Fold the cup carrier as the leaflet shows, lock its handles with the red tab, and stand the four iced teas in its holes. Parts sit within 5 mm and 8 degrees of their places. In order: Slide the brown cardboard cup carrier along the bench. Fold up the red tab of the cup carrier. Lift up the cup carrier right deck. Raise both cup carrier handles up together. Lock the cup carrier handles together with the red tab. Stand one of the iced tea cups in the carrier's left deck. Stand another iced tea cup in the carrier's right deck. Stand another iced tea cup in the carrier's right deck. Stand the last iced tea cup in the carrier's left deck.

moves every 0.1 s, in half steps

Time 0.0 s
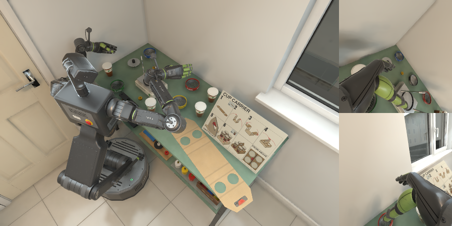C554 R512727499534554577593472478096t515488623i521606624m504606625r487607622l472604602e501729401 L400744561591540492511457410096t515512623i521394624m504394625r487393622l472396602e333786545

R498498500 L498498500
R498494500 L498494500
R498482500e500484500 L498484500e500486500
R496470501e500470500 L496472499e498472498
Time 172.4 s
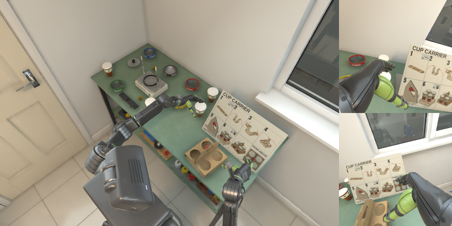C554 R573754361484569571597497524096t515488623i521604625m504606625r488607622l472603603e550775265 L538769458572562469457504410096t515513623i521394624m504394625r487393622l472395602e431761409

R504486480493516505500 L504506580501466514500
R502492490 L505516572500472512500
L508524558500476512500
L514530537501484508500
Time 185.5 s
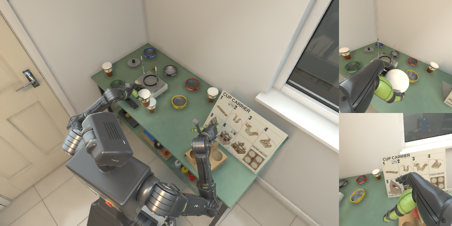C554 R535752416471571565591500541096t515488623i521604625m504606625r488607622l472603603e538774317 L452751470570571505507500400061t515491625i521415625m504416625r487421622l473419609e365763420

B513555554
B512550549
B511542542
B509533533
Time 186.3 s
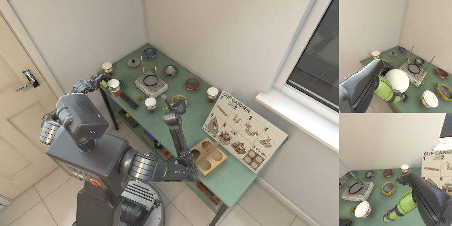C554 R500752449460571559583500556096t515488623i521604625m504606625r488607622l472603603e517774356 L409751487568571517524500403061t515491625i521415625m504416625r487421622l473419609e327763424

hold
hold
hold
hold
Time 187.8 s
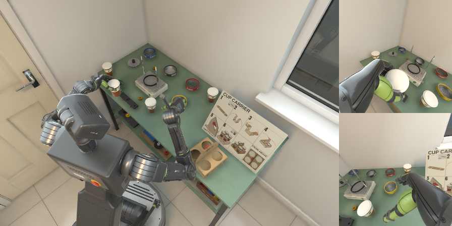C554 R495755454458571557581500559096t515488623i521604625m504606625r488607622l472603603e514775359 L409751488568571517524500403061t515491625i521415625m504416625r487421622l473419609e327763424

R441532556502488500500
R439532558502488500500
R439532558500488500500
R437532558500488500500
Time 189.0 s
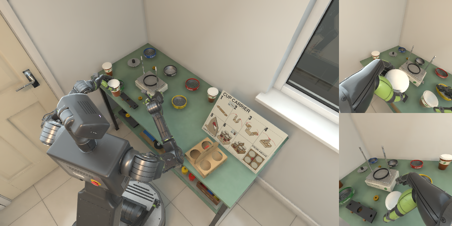C554 R464779485448571548567499574096t515488623i521604625m504606625r488607622l472603603e500775377 L409751488568571517524500403061t515491625i521415625m504416625r487421621l473419609e327763424

R498506500e504496503
hold
hold
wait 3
R503496496
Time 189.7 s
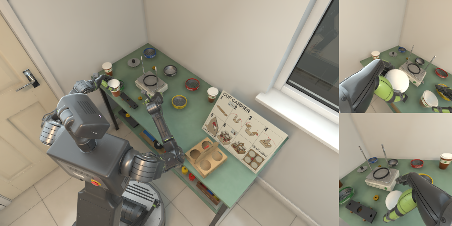C554 R463781485448571548567500574096t515488623i521604625m504606625r488607622l472603603e501775377 L409751488568571517524500403061t515491625i521415625m504416625r487421621l473419609e327763424

hold
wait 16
Lt500480498i501514500
hold
hold
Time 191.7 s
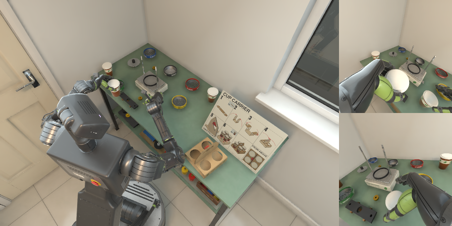C554 R463780485448571548567500574096t515488623i521604625m504606625r488607622l472603603e501775377 L409751488568571517524500403061t514491624i522415625m504416625r487421621l473419609e327763424

hold
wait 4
Lt502479498i499513499
hold
hold
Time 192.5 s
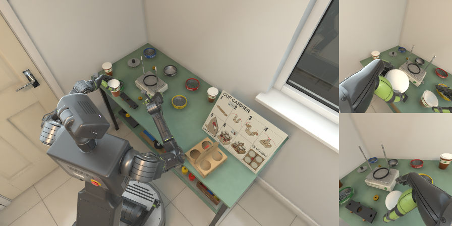C554 R463780485448571548567500574096t515488623i521604625m504606625r488607622l472603603e501775377 L409751488568571517524500403061t514491624i521415625m504416625r487421621l473419609e327763424

R502508498
R502520500
R500532502
R498536502 Lt503479498
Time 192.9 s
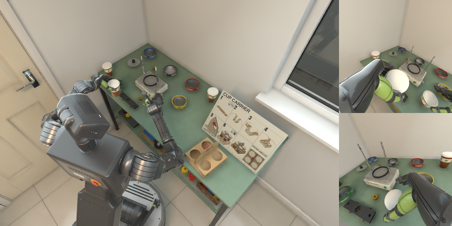C554 R463785485448571548567500574096t515488623i521604625m504606625r488607622l472603603e500776376 L409751488568571517524500403061t514491624i521415625m504416625r487421621l473419609e327763424

R498540502
R498538502
R498530500
R500520498
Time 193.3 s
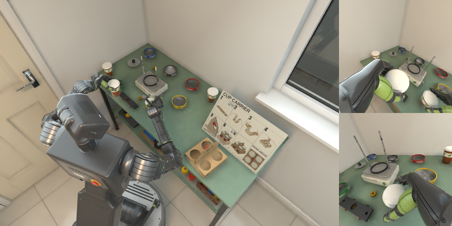C554 R463793486448571548567500574096t515488623i521604625m504606625r488607622l472603603e498778374 L409751488568571517524500403061t515491624i521415625m504416625r487421621l473419609e327763424

hold
R500502498
R500498498
hold
hold
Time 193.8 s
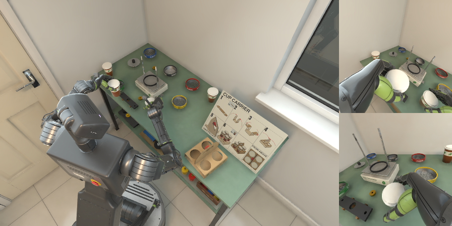C554 R463795486448571548567500574096t515488623i521604625m504606625r488607622l472603603e497778374 L409751488568571517524500403061t515491624i521415625m504416625r487421621l473419609e327763424

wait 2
Rt500515501i500491500m500490500r500491500l500492504
Rt500517501i500488500m500488500r500488500l500490505
Rt500515501i500488500m500488500r500489500l500490505
Rt500513500i500489500m500488500r500489500l500489503
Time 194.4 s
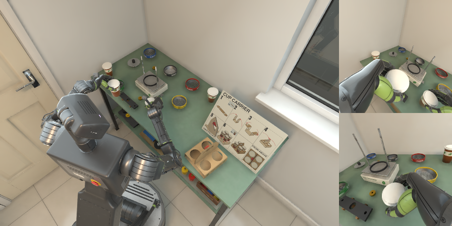C554 R463795486448571548567500574075t515504624i521592625m504595625r488595622l472593608e497778374 L409751488568571517524500403061t515491624i521415625m504416625r487421621l473419609e327763424

Rt500507500i500487500m500488500r500489500l500489501
Rt500501500m500488500r500489500l500494500
Rt501507500i500499500m500502500r500496500l500501500
Rt501518499i500498500m500504500
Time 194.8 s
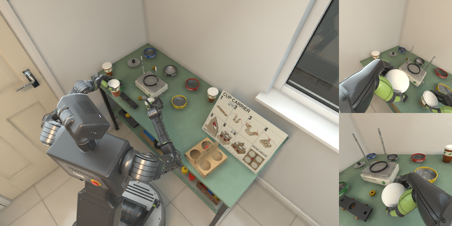C554 R463795486448571548567500574064t515505624i521584625m504584625r488583622l472584609e497778374 L409751488568571517524500403061t515491624i521415625m504416625r487421621l473419609e327763424

Rt502526498i500495500m500502500
Rt502521498i500490500m500497500
Rt502519498i500484500m500492499r500497500l500497500
hold
hold
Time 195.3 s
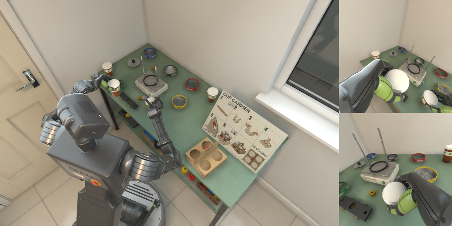C554 R463795486448571548567500574061t515512624i521588625m504587625r488583622l472583610e497778374 L409751488568571517524500403061t515491624i521415625m504416625r487421621l473419609e327763424

Rt501520497
hold
hold
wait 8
R503488496
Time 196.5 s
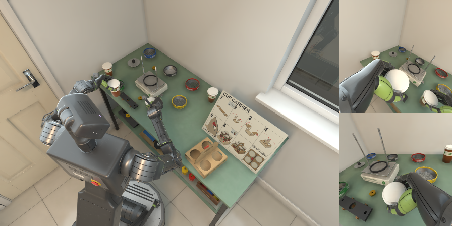C554 R463795486448571548567500574061t514511624i521587625m504587625r488583622l472583609e497778374 L409751488568571517524500403061t515491624i521415625m504416625r487421621l473419609e327763424

R503476496
R502456498e512488514
R503442496e515484519
R507432493t503521497r500498499e515482517
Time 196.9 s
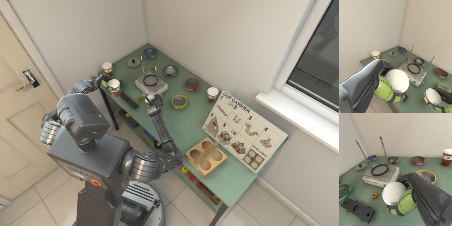C554 R463787486448571548567500574061t514511624i521587625m504587625r488583622l472583609e499776376 L409751488568571517524500403061t515491624i521415625m504416625r487421621l473419609e327763424

R512428488e518480515 L503496496
R522422482e524478512 L511496496500502500500
R529420477e530478512 L523496496500504500500
R533418473500500500500e533476510 L545496498500508500500
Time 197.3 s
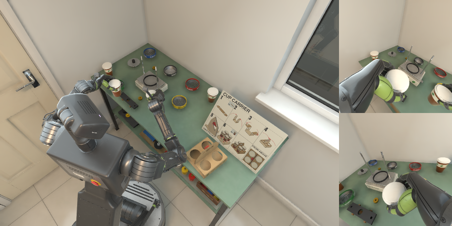C554 R467771483448570548567500574061t515511624i521587625m504586625r488582621l472583609e504772378 L411751488569571516522500403061t515491624i521415625m504416625r487421621l473419609e329763425

R536422470e533474508 L565496498500512500500
R543432465500504500500e535476498 L572494497502512500500
R552444459500506500500 L566496496502512500500
R559454452500508500500 L547496496500508500500
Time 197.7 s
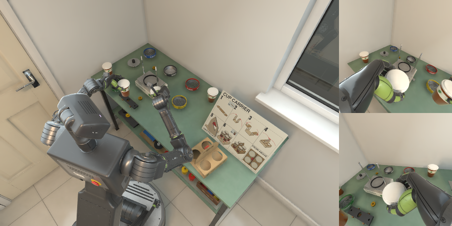C554 R476756476449571549569500572061t515511624i521587625m504586625r488582621l472583609e512767377 L426751488570571510513500401061t515491624i521415625m504416625r487421621l473419609e340764431

R564464449500510500500 L525496496500504500500
R562470448500510500500 L509494496
R558472451500508500500
R543478463500506500500
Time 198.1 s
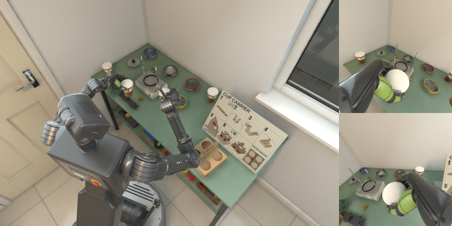C554 R490750465453570553574500567061t515511624i521587625m504586625r488582621l472583609e520766369 L429751487570571508511500401061t515491624i521415625m504416625r487421621l473419609e343764432

R529484477500504500500
R512492488
hold
hold
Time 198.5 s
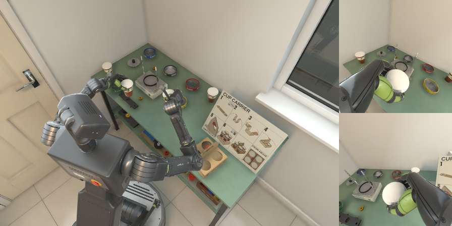C554 R494748462454570554576500565061t515511624i521587625m504586625r488582621l472583609e522765367 L429751487570571508512500401061t515491624i521415625m504416625r487421621l473419609e343764432

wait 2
L498498498
R498496498
L498498498
hold
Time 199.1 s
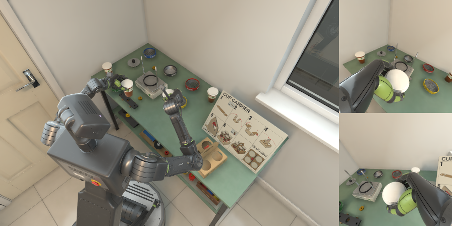C554 R494748462454570554576500565061t515511624i521587625m504586625r488582621l472583609e522765367 L429751487570571508512500401061t515491624i521415625m504416625r487421621l473419609e343764432

hold
B500499499
B499495493
B497487480
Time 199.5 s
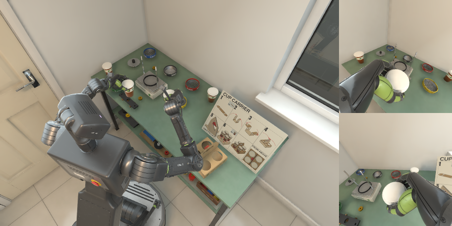C554 R496748461455571554577500564061t515511624i521587625m504586625r488582621l472583609e523765366 L432751487570571507510500401061t515491624i521415625m504416625r487421621l473419609e344764432

B495478465
Rt501521497i499486499 B493470452
B491463442
B490458435
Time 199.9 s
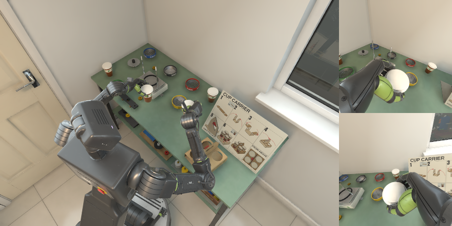C554 R525748438464571561586500552061t515511624i520587625m504586625r488582621l472583609e535765343 L466751473570571496494500400061t515491624i521415625m504416625r487421621l473419609e367765434

B489455430
B488455428
B488456429
B489458433
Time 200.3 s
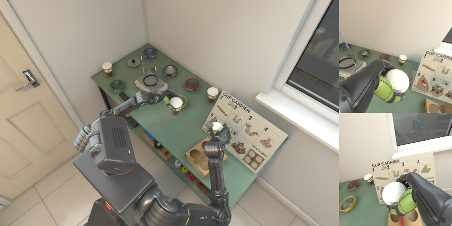C554 R558748399477570567595500532061t515511624i520587625m504586625r488582621l472583609e547765305 L508751446568571481473500404061t515491624i521415625m504416625r487421621l473419609e402764430

B491462441
B493469450
B495477462
B497485476
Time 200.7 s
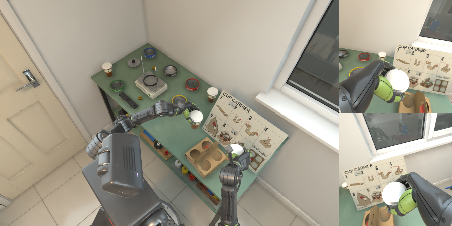C554 R574748370487570570598500518061t515511624i520587625m504586625r488582621l472583609e550765277 L531751425564571472460500408061t515491625i521415625m504416625r487421621l473419609e427764422

Lt501479497r501502500
hold
hold
R498496498500502500500
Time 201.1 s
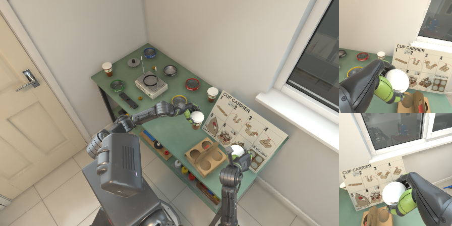C554 R574748371488571570598500518060t515511624i520586625m504586625r488582621l472583609e550765274 L531751425564571471459500409060t515491624i521416625m504416625r488421621l473419609e429764421

R501498492
hold
hold
hold
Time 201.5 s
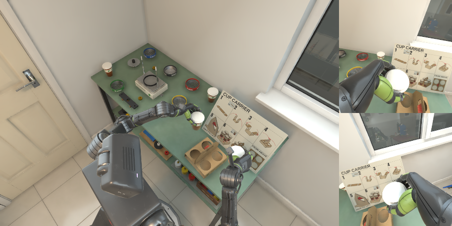C554 R575748370488570570599500517060t515511624i520586625m504586625r488582621l472583609e550765274 L532751424564571471459500409060t515491624i521416625m504416625r488421621l473419609e429765421

hold
R494500509 L507500495500502500500
R490506521500498500500 L521504487500504500500
R487514538500494500500 L538508478500504500500
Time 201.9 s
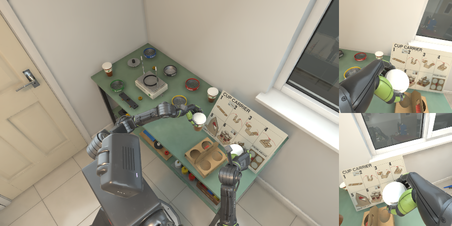C554 R573750373487571570598500518060t515511624i520586625m504586625r488582621l472583609e550766276 L535752423564571470457500409060t515491624i521416625m504416625r488421621l473419609e431765421

R482520554500492500500 L550514472500506500500
R477524561500494498500 L549522464
R471524562500496498500 L541528463500504498500
R468528551 L526534468
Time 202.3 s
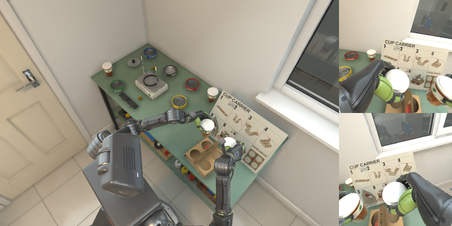C554 R569756387484571569597500522060t515511624i520586625m504586625r488582621l472583609e547768285 L546758415563571468454500411060t515491624i521416625m504416625r488421621l473419609e440768416

R471534537502498500500 L512540478
R478540520 L504542487
R488542508500500500500 L501544494
R496544501e488514488 L499546496e483512491
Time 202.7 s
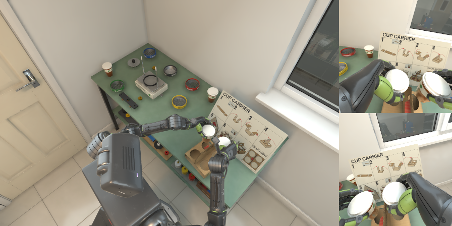C554 R565765392484571569597500523060t515511624i520586625m504586625r488582621l472583609e542772287 L547769413563571468454500411060t515491624i521416625m504416625r488421621l473419609e438772412

R498544502e488512486 L499544496
R498544500e486514485 L500536498
R496540499e486514489 L500526498
R496530499e489510492 L499514496
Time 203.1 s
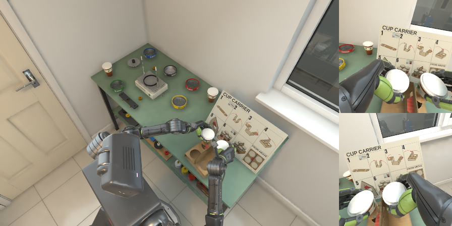C554 R565776392484571569597500523060t515511624i520586625m504586625r488582621l472583609e539775284 L548776413563571468454500411060t515491624i521416625m504416625r488421621l473419609e435774410

R496516499
R498504498
L498498500
hold
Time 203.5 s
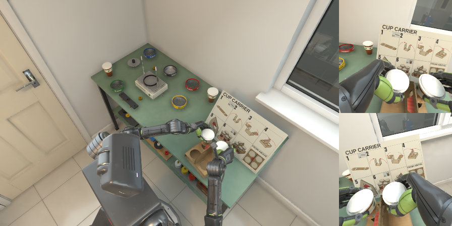C554 R564777392484571569597500523060t515511624i520586625m504586625r488582621l472583609e538776283 L548777413563571468454500411060t515491624i521416625m504416625r488421621l473419609e435775410

hold
R499502496504500503500 L496500499498500498500
R499506494506500503500t500521497i500487500m501495500r500499501 L496504499494500497500
R499510494507500505500 L496506499493500495500
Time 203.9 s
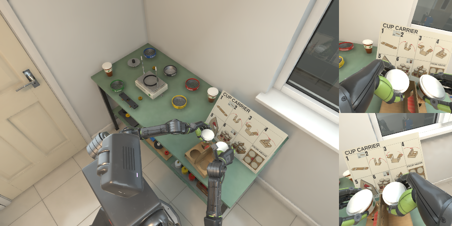C554 R564778392483569570597501523061t514511624i520586625m504586625r488582621l472583609e538776282 L547778413564569467454499411060t515491624i521416625m504416625r488421621l473419609e434775410

R501510492509500508500 L496508499491500492500t503479498
R501510492509500506500 L496510499491500492500
R499508494507500505500 L498506500495500495500
hold
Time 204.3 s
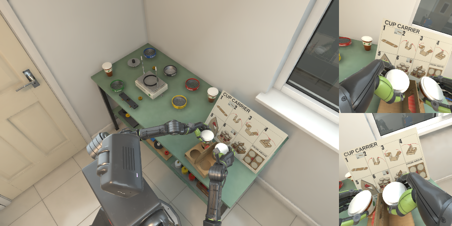C554 R565781391479563574597504523061t513511624i520587625m504587625r488583622l472583609e536778279 L547780413567564463454496411060t516491624i521416625m504416625r488421621l473419609e431776408

Rt503521497m500494499
hold
hold
R498498498 L496500497
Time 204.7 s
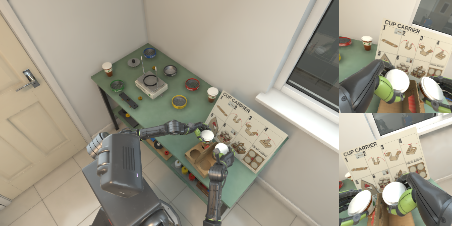C554 R565781391479563574597504523061t514511624i520587625m504587625r488582622l472583609e535778279 L547780413567564463454496411060t516491624i521416625m504416625r488421621l473419609e431777408

R498504500 L498504498
R498508500 L498508498
R496508499 L499508496
R496508499 L498508498t501479498
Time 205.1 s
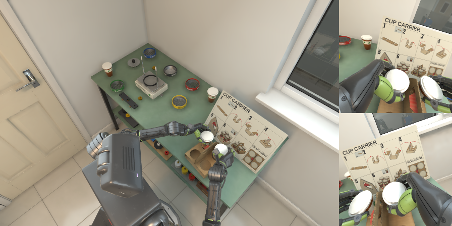C554 R564783391479563574597504523061t514511624i520587625m504587625r488582622l472583609e535779278 L547783413567564463454496411060t516491624i521416625m504416625r488421621l473419609e430777407

R498508500 L500506498
R498508500 L498508498
R498508498 L499508496
R496508497 L498508498
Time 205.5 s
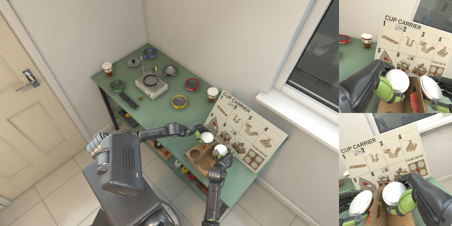C554 R564786391479563574597504523061t514511624i520587625m504587625r488582622l472583609e534779278 L547785413567564463454496411060t516491624i521416625m504416625r488421621l473419609e430778406

R498508500 L498506498
R498508500 L498508498
R498506500 L500508498
R496506499498500498500t503521498 L500506498
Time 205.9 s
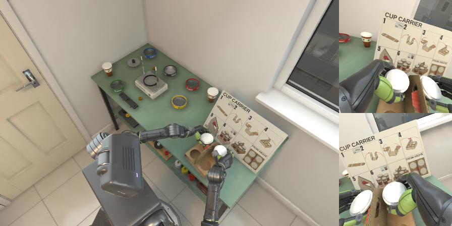C554 R564788391480564574597504523061t514511624i520587625m504587625r488582622l472583609e533780278 L548788412567564463454496411060t516491624i521416625m504416625r488421621l473419609e430779405

R496506501497500495500 L501506496504500503500
R496506501497500495500 L501506494506500503500
R498506502494500497500 L501504494506500503500
R498506502494500497500 L501506494505500505500
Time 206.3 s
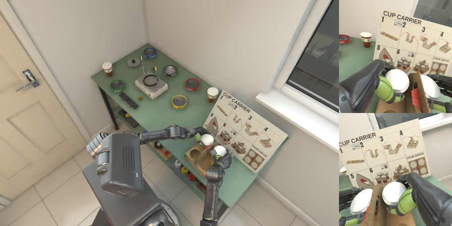C554 R564791392481567572597502523060t515511624i520587625m504586625r488582622l472583609e532780279 L548790412565567465454498411060t516491624i521416625m504416625r488421621l473419609e430779405

R495506503495500495500 L501506494505500505500
R495508503 L501506496506500503500
R496506501496500497500 L500508498
R496506499 L499508496502500502500
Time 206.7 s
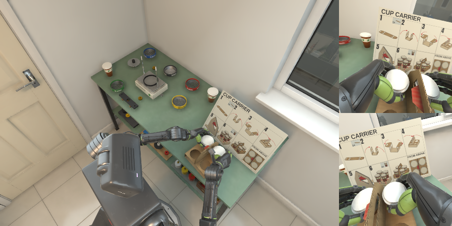C554 R563793393483570570597501523060t515511624i520587625m504586625r488582622l472583609e532781280 L549793411563570467454499411060t516491624i521416625m504416625r488421621l473419609e432779404

R498506500498500498500 L499508496
R498508498 L498506498502500500500
R498508498 L498508498502500500500
R498510498 L498508498
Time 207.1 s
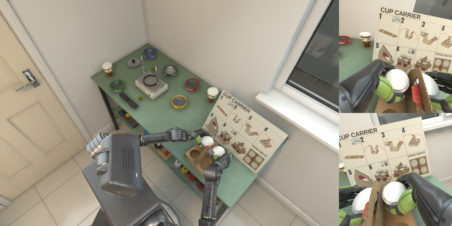C554 R563795393484570570597499523060t516511624i521587625m504586625r488582622l472583609e531781280 L549794411563570468454500411060t516491624i521416625m504416625r488421621l473419609e432780403

R498496498500500500500 L498496500500500500500
hold
Rt500521497i500487500r500498499 L500496500
R500496498
